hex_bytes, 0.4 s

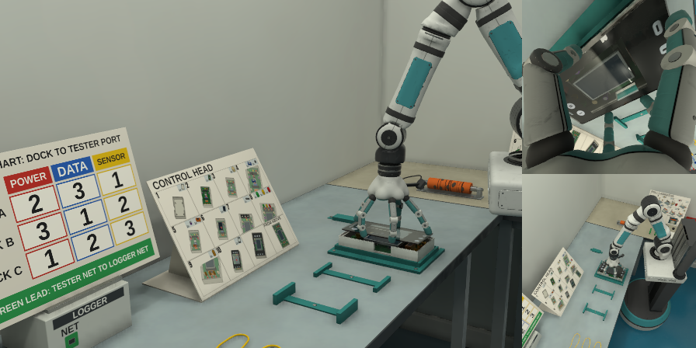R 318 547 1506, -3 100 -4, -58 -5 -81, 118, tips 0 -70 147, 102 -33 138, 39 52 147, -38 52 147, -102 -33 138. Base. Camera 616, -1 25 97, 100 3 0

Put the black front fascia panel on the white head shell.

7FD7FB86080380381C59E800800800800800800800800800800800800800800800800800800
